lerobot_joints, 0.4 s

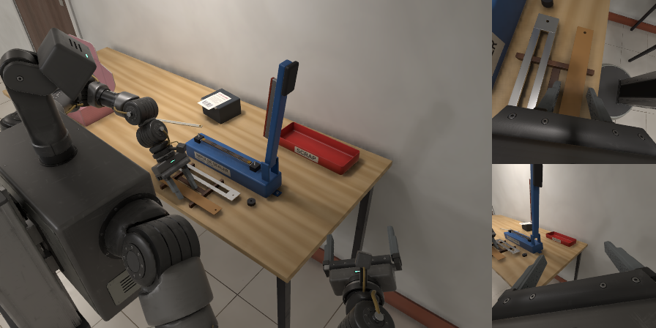R joints -23 42 61 129 -59 19 -129, 400 -451 1029, 84 54 -7, 53 -78 32, 110. L joints 74 50 -95 126 -48 -8 -110, 399 144 803, 2 -57 -82, -100 -4 0, 50. Torso joints 665. Base. Camera -124 -682 1683, 53 56 -64, 68 -73 -6
{"right_j1.pos": -22.8, "right_j2.pos": 42.3, "right_j3.pos": 61.4, "right_j4.pos": 128.8, "right_j5.pos": -58.6, "right_j6.pos": 18.6, "right_j7.pos": -129.1, "right_grip.pos": 100, "left_j1.pos": 74.1, "left_j2.pos": 49.7, "left_j3.pos": -94.6, "left_j4.pos": 126.4, "left_j5.pos": -48.1, "left_j6.pos": -8.3, "left_j7.pos": -110.0, "left_grip.pos": 45, "t1.pos": 664.8, "forward.pos": 0.0, "left.pos": 0.0, "turn_left.pos": 0.0}

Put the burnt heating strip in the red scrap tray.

{"right_j1.pos": -22.7, "right_j2.pos": 42.4, "right_j3.pos": 61.3, "right_j4.pos": 128.7, "right_j5.pos": -58.6, "right_j6.pos": 18.5, "right_j7.pos": -129.1, "right_grip.pos": 100, "left_j1.pos": 80.8, "left_j2.pos": 47.9, "left_j3.pos": -91.8, "left_j4.pos": 124.1, "left_j5.pos": -52.7, "left_j6.pos": -1.8, "left_j7.pos": -105.4, "left_grip.pos": 27, "t1.pos": 664.9, "forward.pos": 0.0, "left.pos": 0.0, "turn_left.pos": 0.0}
